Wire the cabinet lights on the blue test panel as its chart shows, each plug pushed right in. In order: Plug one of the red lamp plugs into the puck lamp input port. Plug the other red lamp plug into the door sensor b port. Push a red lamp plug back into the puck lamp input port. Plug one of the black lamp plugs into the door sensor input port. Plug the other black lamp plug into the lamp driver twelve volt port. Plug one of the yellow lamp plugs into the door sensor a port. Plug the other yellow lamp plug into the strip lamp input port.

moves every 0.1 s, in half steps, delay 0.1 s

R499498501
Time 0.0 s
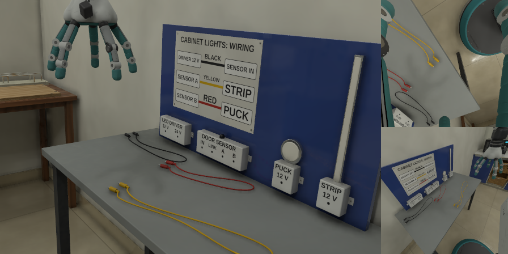C517 R447529450500600500429500570158t500410647i585472647m553573647r447573647l415472647e373402475

B501496499
B503486496
B505473493
B508460489
R507504493 B510449486
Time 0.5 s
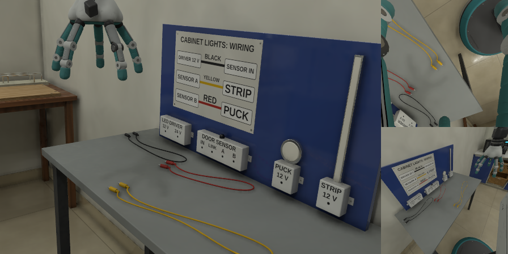C517 R453529445500600500430501571158t500410647i585472647m553573647r447573647l415472647e378402471

B511442484
B511440484
B511441484
B510445485
B509452487
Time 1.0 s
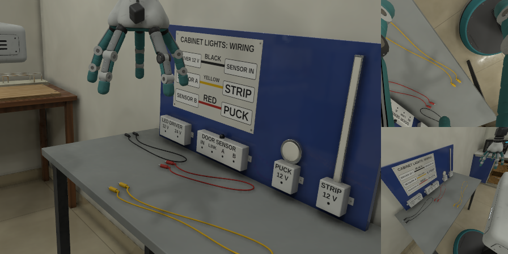C517 R478529418500600500434500575158t500410647i585472647m553573647r447573647l415472647e403402451

B507462489
B505474493
B503488497
hold
hold
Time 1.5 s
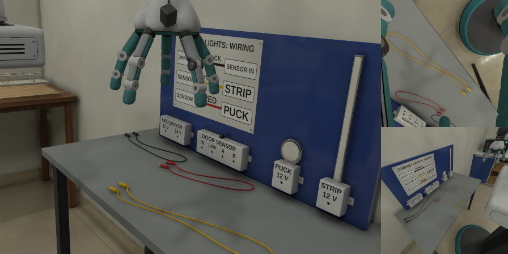C517 R489529406500600500437500577158t500410647i585472647m553573647r447573647l415472647e417401439

hold
hold
hold
hold
hold
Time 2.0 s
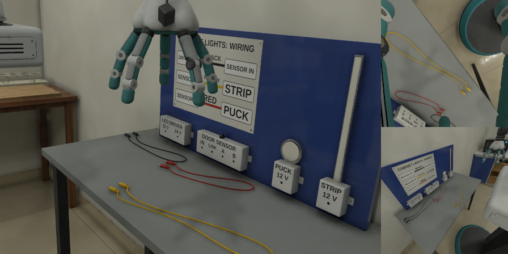C517 R488529406500600500436500577158t500410647i585472647m553573647r447573647l415472647e417402439

hold
R499500501
R499510501e500510500
R499522499e500524500
R497534500e500536500
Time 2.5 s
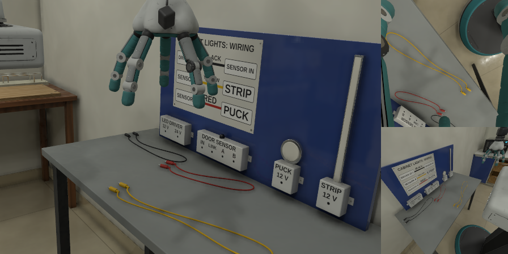C517 R488531406500600500436500577158t500410647i585472647m553573647r447573647l415472647e417402439

R499544501e503542500
R499552501e506546497
R500550500e504544498
R499542499e501542499
R497536500e499540501
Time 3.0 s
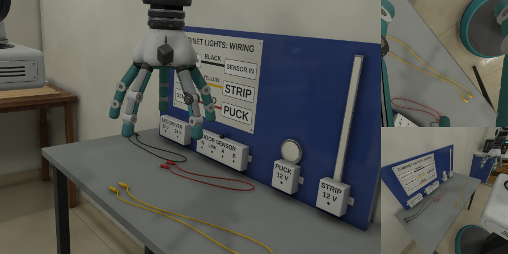C517 R488544406500600500436500577158t500410647i585472647m553573647r447573647l415472647e418413438

R499536501e499540501
R499538501e500540500
R500540500e500540500
R497540500e500542500
R497540500e500542500
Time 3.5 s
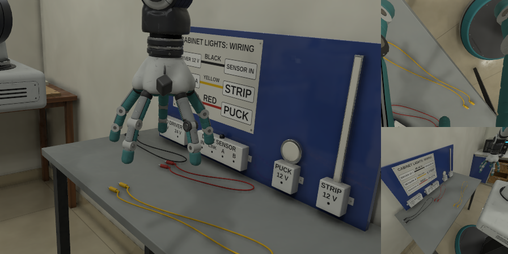C517 R488555406500600500436500577158t500410647i585472647m553573647r447573647l415472647e418424438

R499540501e500542500
R500540500e500542500
R500534500e496540502
R499522501e492534503
R499510501e494518503
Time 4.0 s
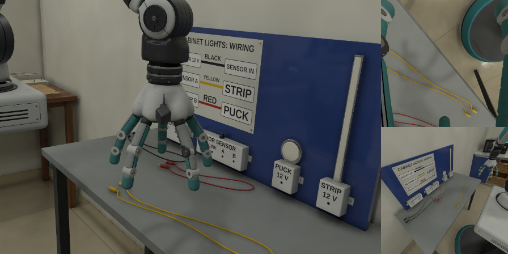C517 R488565406500600500436500577158t500410647i585472647m553573647r447573647l415472647e418436438

hold
hold
hold
hold
R497504524497494500500t500501500i499500500m499499500r501499500l501500500
